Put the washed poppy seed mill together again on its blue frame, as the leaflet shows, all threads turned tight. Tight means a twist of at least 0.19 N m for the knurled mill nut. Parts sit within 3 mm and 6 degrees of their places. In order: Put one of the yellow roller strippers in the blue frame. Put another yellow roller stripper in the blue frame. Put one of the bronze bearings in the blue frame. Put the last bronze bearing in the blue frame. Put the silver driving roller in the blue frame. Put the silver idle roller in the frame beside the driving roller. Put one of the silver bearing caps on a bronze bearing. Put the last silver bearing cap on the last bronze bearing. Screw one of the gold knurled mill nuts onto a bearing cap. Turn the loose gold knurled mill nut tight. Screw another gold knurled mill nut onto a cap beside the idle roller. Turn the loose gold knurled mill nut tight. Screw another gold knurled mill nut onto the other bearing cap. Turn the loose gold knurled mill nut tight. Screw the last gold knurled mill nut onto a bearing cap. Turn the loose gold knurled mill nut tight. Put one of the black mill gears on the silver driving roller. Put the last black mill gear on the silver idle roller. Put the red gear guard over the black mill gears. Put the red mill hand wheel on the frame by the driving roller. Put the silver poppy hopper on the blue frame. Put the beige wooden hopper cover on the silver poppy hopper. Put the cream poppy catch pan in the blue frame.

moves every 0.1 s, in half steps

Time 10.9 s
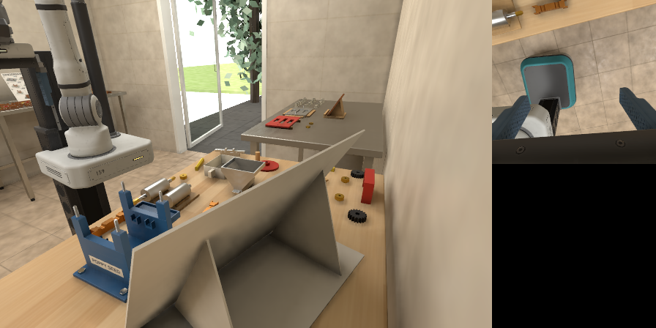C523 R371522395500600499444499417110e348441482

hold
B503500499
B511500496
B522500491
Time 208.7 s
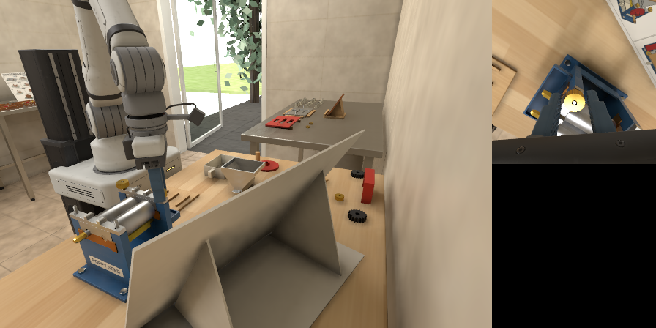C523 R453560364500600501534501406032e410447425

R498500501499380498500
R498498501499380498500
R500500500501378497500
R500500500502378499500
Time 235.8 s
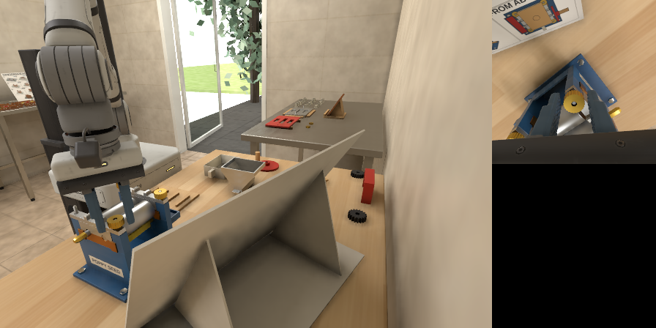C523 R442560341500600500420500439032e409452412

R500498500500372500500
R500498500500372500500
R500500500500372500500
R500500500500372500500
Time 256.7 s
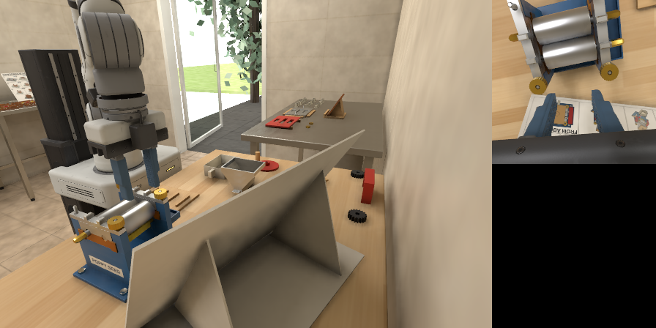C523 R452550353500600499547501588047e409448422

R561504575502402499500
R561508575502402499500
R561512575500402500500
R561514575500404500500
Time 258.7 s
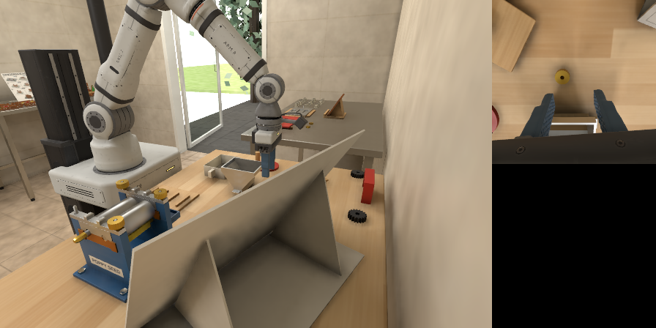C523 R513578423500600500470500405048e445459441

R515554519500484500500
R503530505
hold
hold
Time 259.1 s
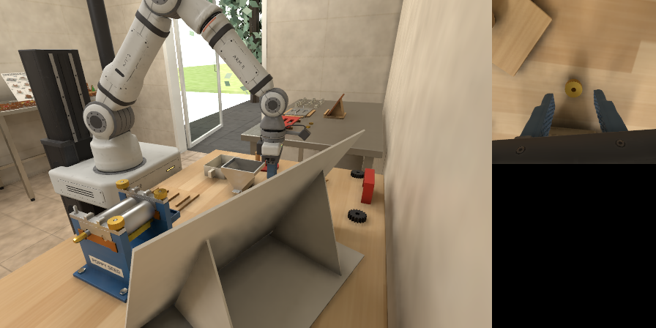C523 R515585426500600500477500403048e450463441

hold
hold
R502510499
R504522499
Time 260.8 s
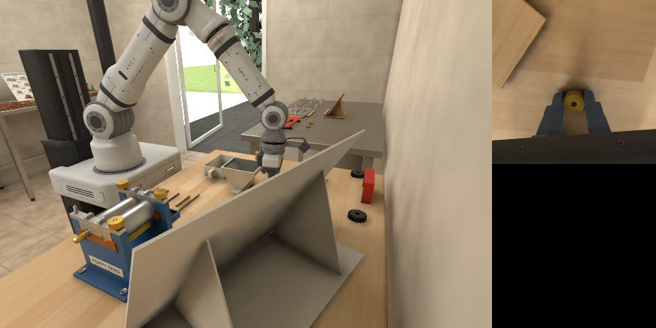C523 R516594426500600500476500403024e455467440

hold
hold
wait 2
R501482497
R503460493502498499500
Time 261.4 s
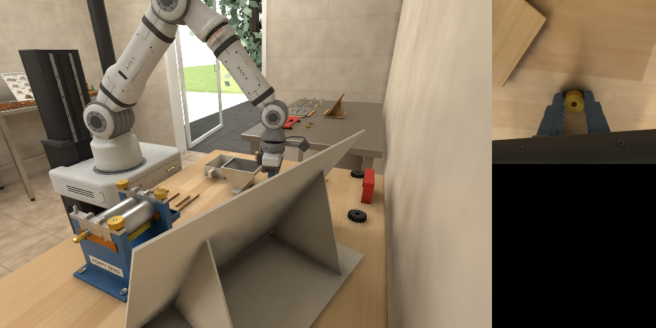C523 R516592425500600500476500403024e454466440

R500434478502492499500
R491420461500484500500
R474416445500472500500
R456420440500460500500
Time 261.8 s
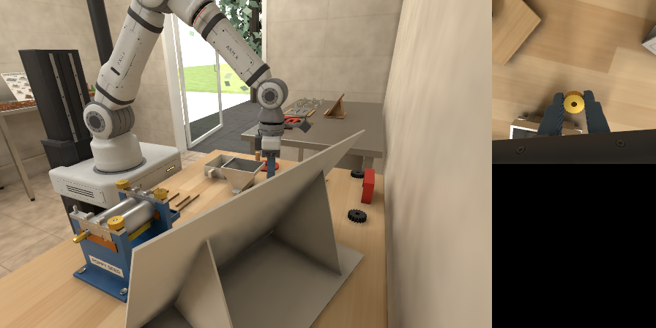C523 R512576417501600500491501400024e445460438

R441426436500454500500
R433434434498452501500
R426440434498452501500
R421446434498452501500
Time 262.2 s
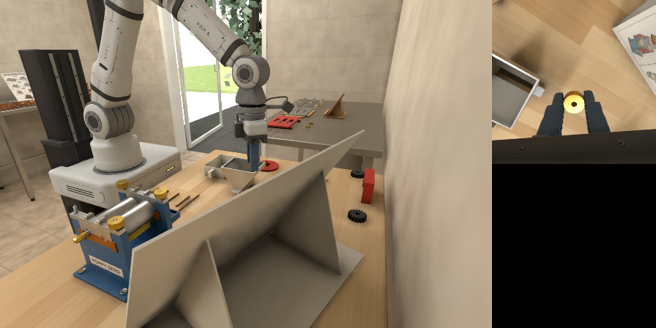C523 R498563404501600500524500403024e431452436

R418450437500452500500
R415454436501452502500
R414458434498452501500
R412462436498452501500
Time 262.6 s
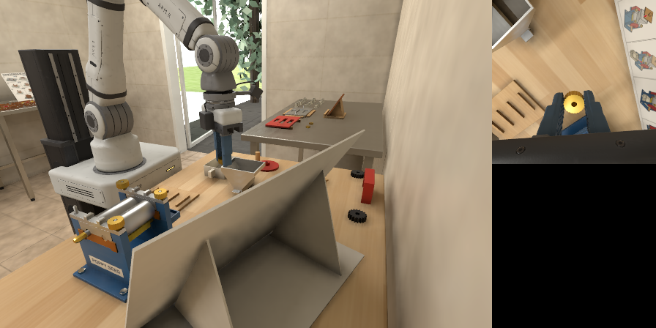C523 R480554392501600500555500416024e417447436

R411466437498450501500
R408468436501450502500
R408472436500452500500
R408474436498452501500
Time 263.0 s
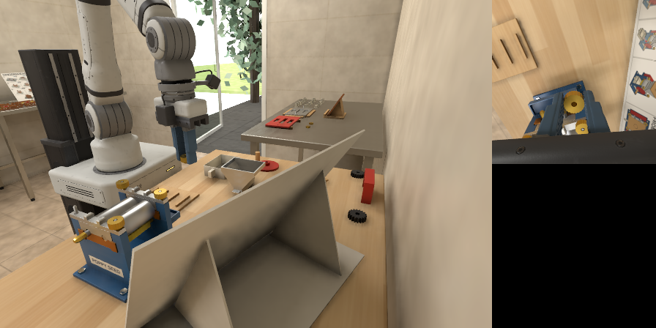C523 R462548379501600501580499440024e406444437

R406478437498452501500
R405480435498452501500
R402484435498452501500
R402488438498452501500
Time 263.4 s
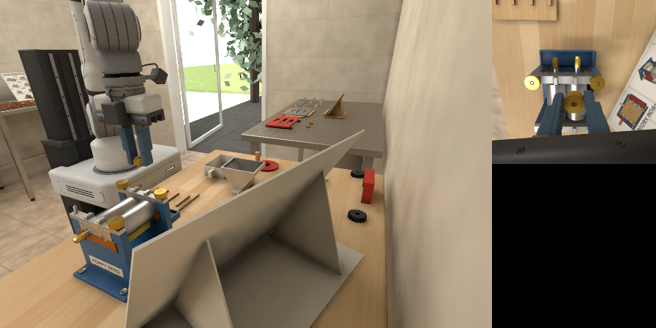C523 R442544367501600500595499470024e400443437

R403496437500452500500
R403506437500454500500
R408522440498464501500
R419538450498474501500
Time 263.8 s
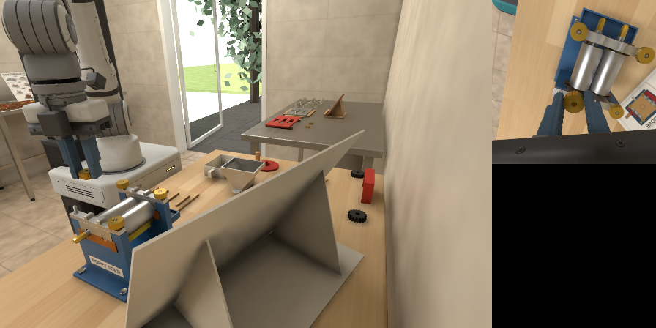C523 R423546356501600500600499498024e396443433

R448546467499486503500
R475546483
R494530494
hold
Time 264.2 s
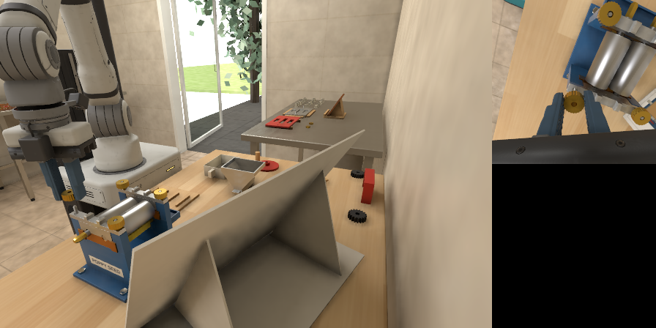C523 R417554353500600500600500502024e396445427

hold
hold
R503510501499500498500
R503520501
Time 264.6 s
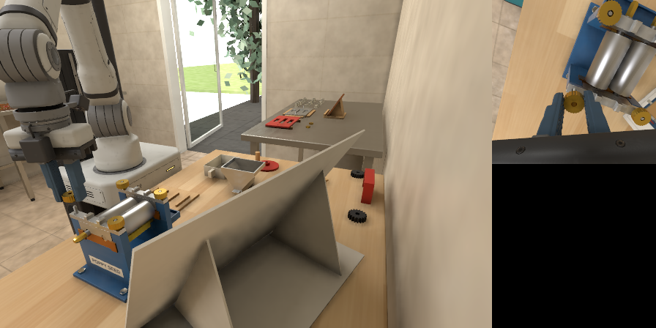C523 R418555353500600500600500502024e397445427

R501522502
R500518500
R500510500
hold
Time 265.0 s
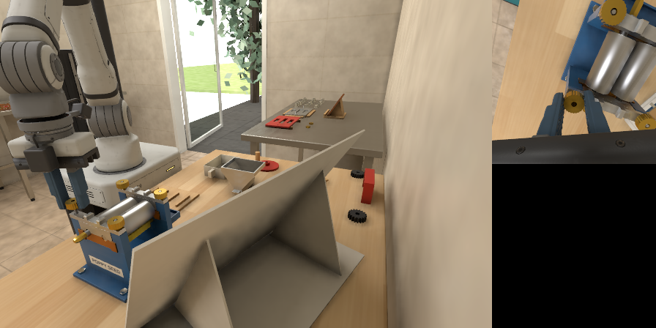C523 R418558353501600500600499502024e397445425

hold
R500504500
R500510500
R500512500
R500510500500508500500
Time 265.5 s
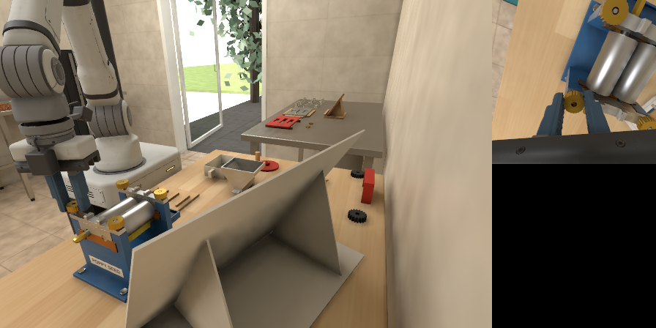C523 R418560352500600500600500502024e397446424

R500506500500550500500
R500506500500596500500
R500506500500622500500
R500506500500628500500
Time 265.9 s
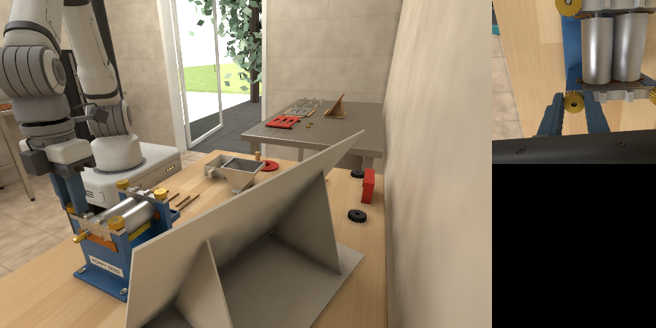C523 R418560352500600499587499451024e397446424

R498506501502628499500
R498506501502628499500
R498506501503630501500
R498506501501630502500
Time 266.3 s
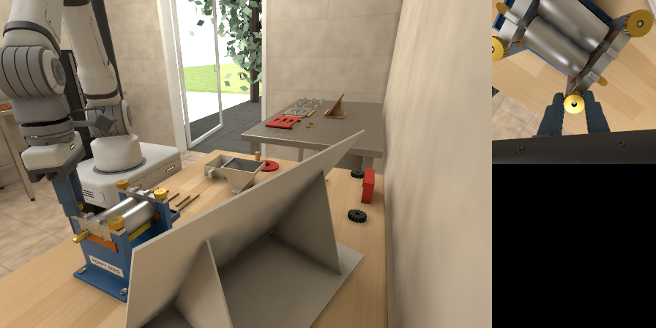C523 R418560352501600499516499401024e397446424

R498506501501630502500
R497506502503628501500
R498506504503628501500
R498506504503630501500
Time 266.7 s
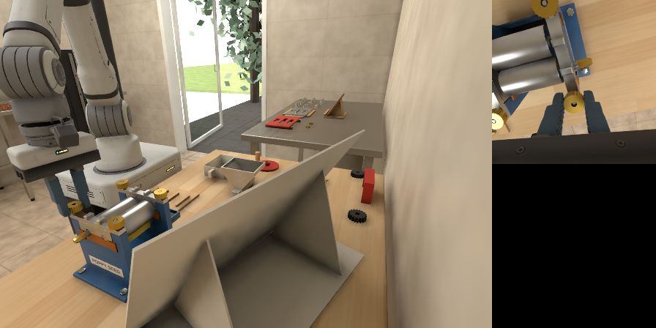C523 R418560352500600499434500425024e397446424

R498506504502630499500
R498504504502630499500
R498504504503628501500
R501504504503628501500
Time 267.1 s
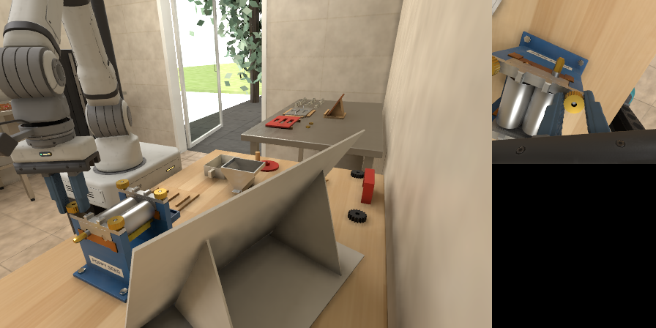C523 R418560352500600499400500505024e397446424

R501504504502628499500
R501504504502630499500
R501504504502630499500
R501504504502630499500
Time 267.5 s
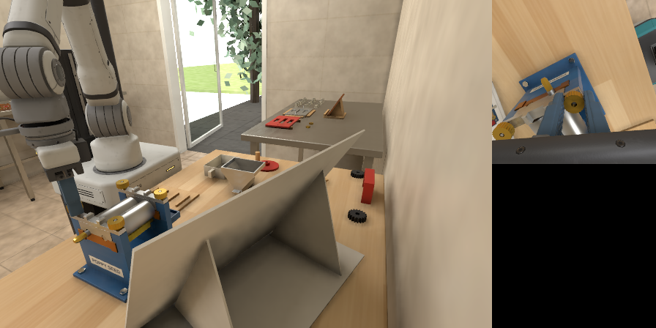C523 R418560352500600499441501581024e397446424

R502504503502630499500
R502504503502628499500
R502504503502628499500
R501504502502630499500
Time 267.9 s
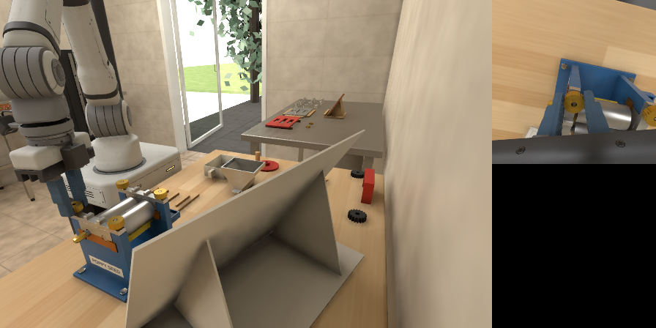C523 R418560352500600499525501597024e397446424

R501504502502630499500
R501504502502622499500
R501504502500580500500
hold
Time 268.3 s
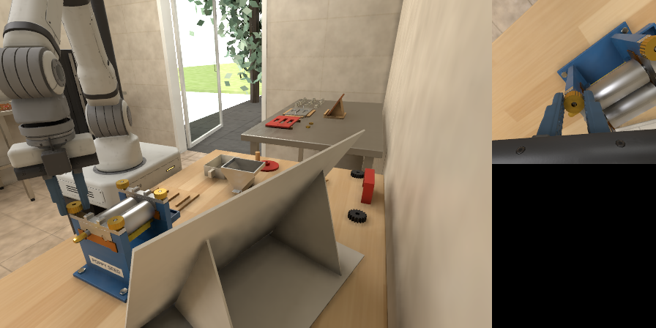C523 R418560352500600499586500551024e397446424

hold
hold
R500504500502502499510
R500504500502502499509
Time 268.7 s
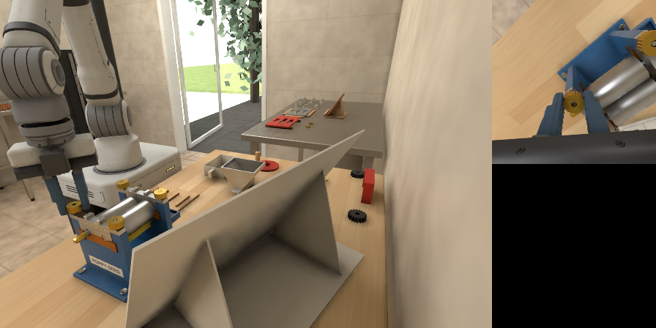C523 R418560352501600499587500549024e397446424

hold
hold
hold
hold
R500500500500472500500
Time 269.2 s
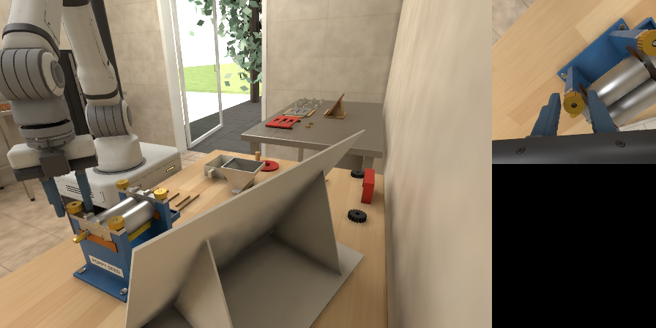C523 R418560352501600500587499549033e397446423

R500498500498426501500
R500498500498388501500
R501498502500374500500
R501500502500372500500
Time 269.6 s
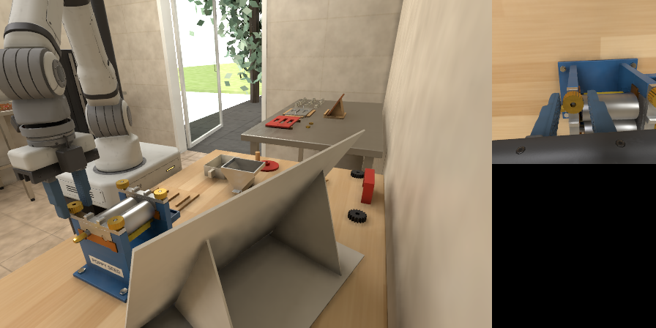C523 R418560353500600500529500596033e398446424

R500500500500372500500
R500500500500372500500
R500500500500372500500
R500500500500372500500
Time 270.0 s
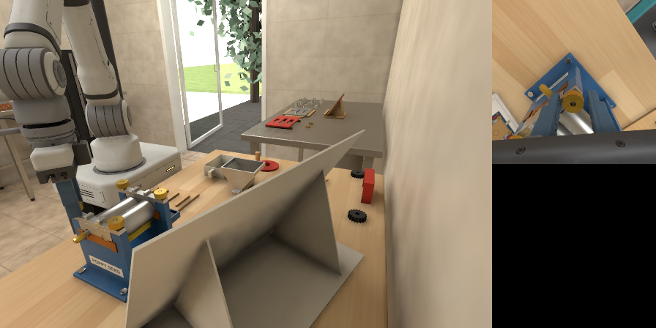C523 R418560353500600499443501582033e398446424

R500500500500372500500
R500500500500372500500
R500500500500372500500
R500500500500370500500
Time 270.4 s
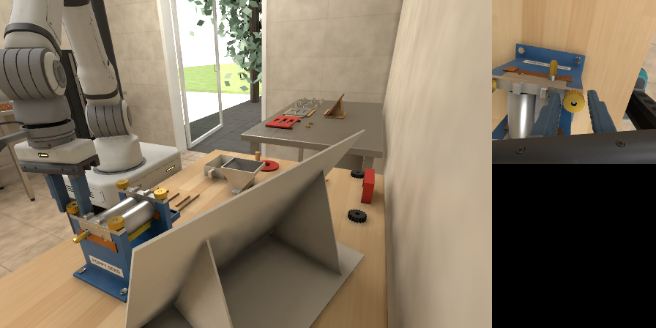C523 R418560353500600499400500507033e398446424

R500500500500370500500
R500500500500372500500
R500500500500372500500
R500500500500372500500
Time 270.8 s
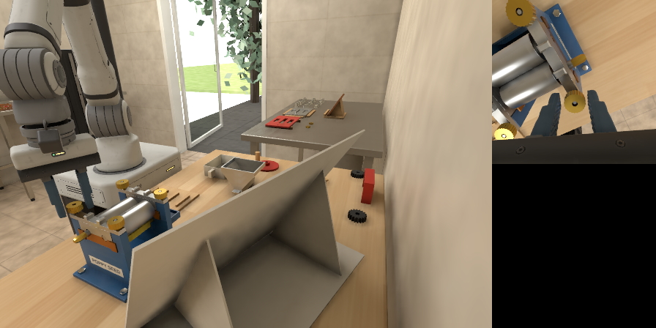C523 R418560353500600500433500426033e398446424

R500500500500372500500
R500500500500372500500
R500498500500372500500
R500498500500372500500
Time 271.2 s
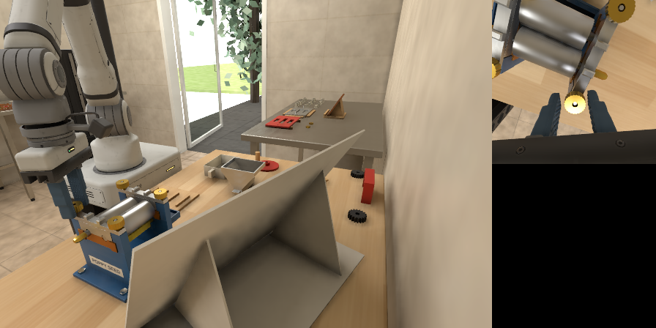C523 R418560353500600500515500401033e398446423

R500500500499372498500
R500500500499372498500
R498500501500372500500
R500500500500372500500
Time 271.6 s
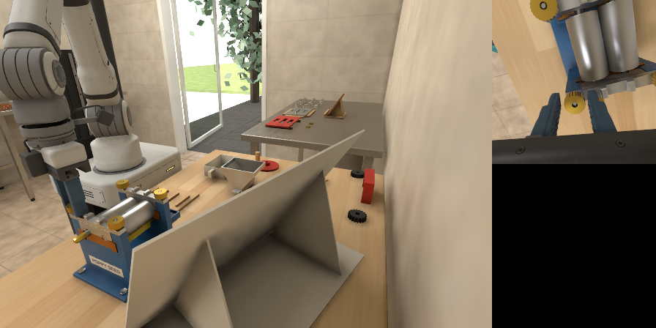C523 R418560353500600500587500450033e398446423

R500500500500372500500
R499500498499398498467
R500500500499446498500
R500500500500484500500
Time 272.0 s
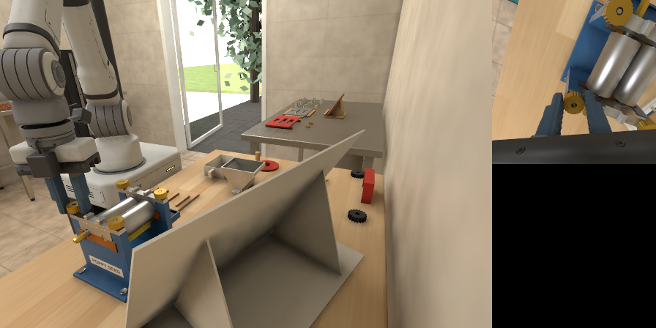C523 R418560352501600500600499506024e398446423

hold
hold
hold
R500500500500526500500
R500500500500574500500
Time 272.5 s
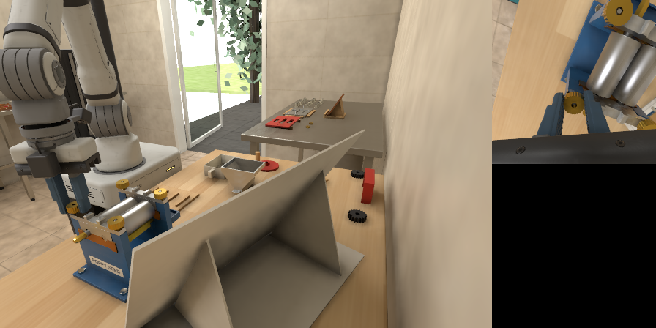C523 R418560352500600500600500500023e398446423

R500500500500612500500
R500498500500626500500
R500498500500628500500
R498498501501628502500
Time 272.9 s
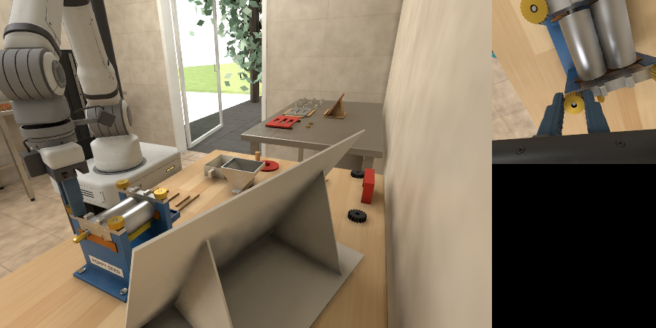C523 R418560352501600499568499427023e398446424

R498498501501628502500
R498498501500630500500
R498498501500630500500
R498498501503628501500
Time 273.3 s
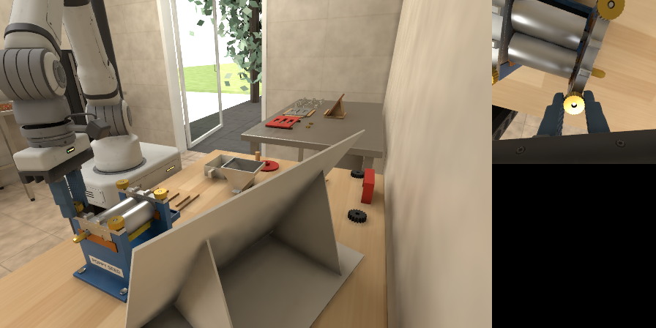C523 R418560352500600499485499401023e398446424

R497498502503628501500
R498498504502628499500
R498498504500628500500
R498498504502628499500
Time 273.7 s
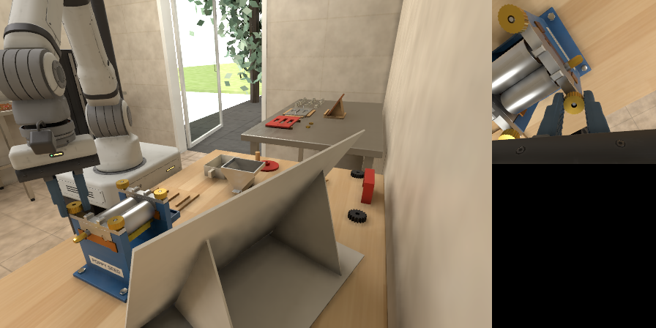C523 R418560352500600499413500450023e398446424

R498498504503628501500
R499498503503630501500
R501498504502630499500
R501498504502628499500
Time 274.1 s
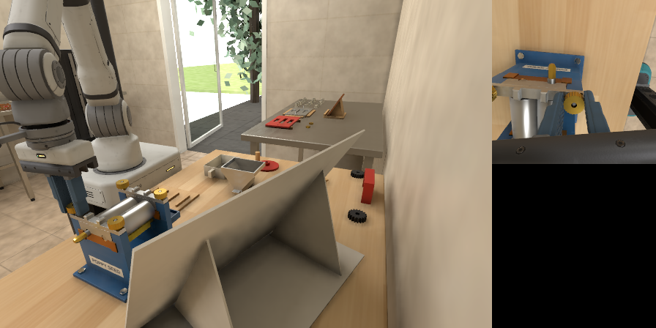C523 R418560352500600499407501537023e398446423

R501498504502628499500
R501498504502628499500
R501498504502628499500
R502498503502628499500
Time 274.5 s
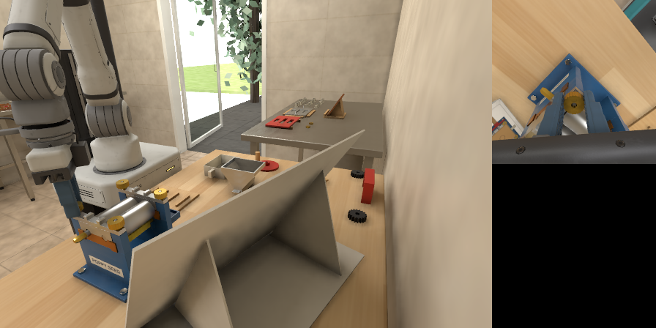C523 R418561352500600499470501595023e397446423

R502498503502630499500
R501498502502628499500
R501498502502628499500
R501498502500628500500
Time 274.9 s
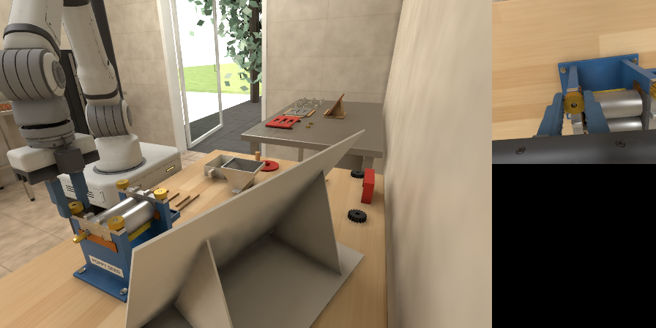C523 R418561352500600499556500583023e397446423

R501498502500602500500
R501498502502554499500
hold
R500498500500502500500
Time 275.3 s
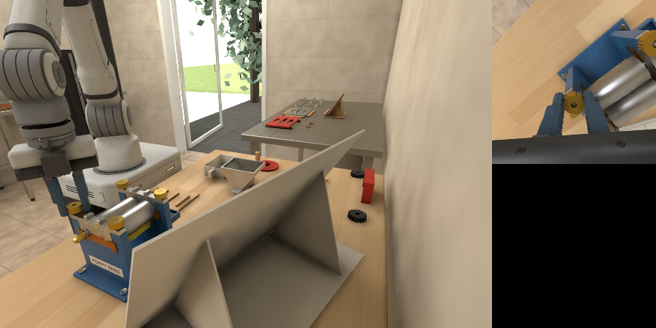C523 R418561352500600499587500549023e398446423

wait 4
R501496502
hold
hold
R501496502500500500510
R501496502500500500509
